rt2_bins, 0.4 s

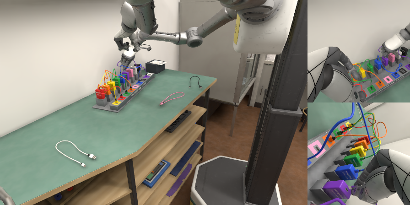R 783 -129 956, 49 0 -87, 2 100 2, 0, tips 18 46 134, 17 60 137, 7 49 68, -11 47 60. L 587 137 1144, -8 -41 -91, -98 21 0, 16, tips 16 -28 122, 17 -73 124, 7 -47 80, -11 -44 71. Base. Camera 151 986 1373, 32 -82 -48, -94 -34 -4

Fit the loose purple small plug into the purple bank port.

0 129 125 122 150 134 142 254 128 128 128 128 128 128 128 128 128 128 128 128 128 128 128 128 128 128 215 128 128 128 128 128 128 128 128 128 128 128 128 128 128 128
